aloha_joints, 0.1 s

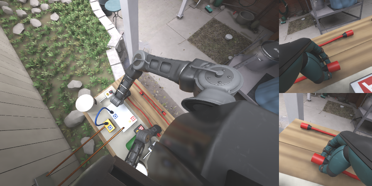R joints 64 19 -124 76 -121 82 20, 445 -223 44, 32 -9 -94, -42 -91 -6, 16, tips 15 31 124, 24 64 125, 6 60 125, -10 40 60. L joints 15 23 -93 100 49 -52 -31, 19 -54 45, -29 13 -95, 36 93 2, 16, tips 14 -31 124, 24 -63 125, 6 -60 125, -10 -42 57. Torso joints 486. Base. Camera 185 -45 901, 15 -27 -95, -88 -48 0
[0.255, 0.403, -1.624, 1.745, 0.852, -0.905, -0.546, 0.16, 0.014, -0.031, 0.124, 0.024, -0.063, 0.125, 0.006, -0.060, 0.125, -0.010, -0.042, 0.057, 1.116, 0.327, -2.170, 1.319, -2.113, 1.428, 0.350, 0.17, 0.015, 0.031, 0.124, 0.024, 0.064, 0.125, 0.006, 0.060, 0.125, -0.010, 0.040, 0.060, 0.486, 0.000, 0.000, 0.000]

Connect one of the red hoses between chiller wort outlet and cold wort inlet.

[0.257, 0.444, -1.633, 1.881, 0.656, -0.934, -0.413, 0.01, 0.018, -0.055, 0.115, 0.022, -0.049, 0.120, 0.005, -0.049, 0.119, -0.010, -0.042, 0.056, 1.164, 0.425, -2.091, 1.397, -2.024, 1.391, 0.325, 0.01, 0.017, 0.053, 0.116, 0.022, 0.053, 0.121, 0.005, 0.048, 0.120, -0.010, 0.041, 0.058, 0.485, 0.000, 0.000, 0.000]
